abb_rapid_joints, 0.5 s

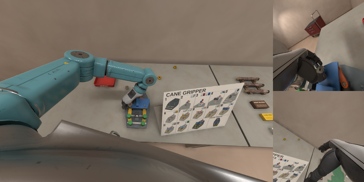R joints 94 70 -44 112 82 -104 36, 426 -363 1298, 0 0 -100, 100 0 0, 96, tips 15 -12 123, 21 106 124, 4 106 125. L joints 73 14 -102 82 91 -102 -147, 352 125 873, 0 1 -100, 77 -63 0, 28, tips 15 -25 125, 24 -68 125, 6 -68 125. Torso joints 383. Base. Head 15 57. Camera 111 18 1426, 52 14 -84, 26 -97 0
T_ROB_R: MoveAbsJ [93.6,69.6,-44.4,112.0,82.1,-103.6,36.4], vmax, fine, tool0;
T_ROB_R: g_MoveTo 96.0;
T_ROB_R: Set_thumb [15.0,-12.0,123.1];
T_ROB_R: Set_index [21.2,105.6,124.3];
T_ROB_R: Set_middle [4.0,106.3,125.3];
T_ROB_L: MoveAbsJ [72.6,14.2,-101.8,82.0,90.7,-102.4,-147.1], vmax, fine, tool0;
T_ROB_L: g_MoveTo 27.7;
T_ROB_L: Set_thumb [15.5,-25.0,124.7];
T_ROB_L: Set_index [24.1,-68.0,125.3];
T_ROB_L: Set_middle [6.3,-67.5,125.1];
Set_torso [383.2];
Set_base [0.0,0.0,0.0];
Set_head [15.1,57.3];

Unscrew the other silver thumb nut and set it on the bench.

T_ROB_L: MoveAbsJ [72.6,14.3,-101.8,82.1,90.7,-102.4,-147.0], vmax, fine, tool0;
T_ROB_L: g_MoveTo 9.0;
T_ROB_L: Set_thumb [16.0,-39.8,121.8];
T_ROB_L: Set_index [23.3,-61.1,124.6];
T_ROB_L: Set_middle [6.3,-60.0,123.6];
Set_head [15.0,57.3];
